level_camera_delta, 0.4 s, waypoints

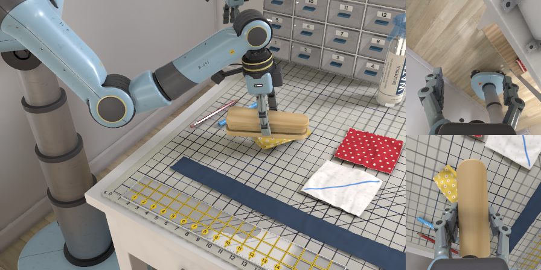R 121 596 803, 17 98 -3, -20 0 -98, 54. L 78 634 1390, 0 100 0, 20 0 -98, 104. Camera 665, -3 61 79, 100 4 0

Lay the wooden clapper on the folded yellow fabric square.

R528500519500466500475 L499500500
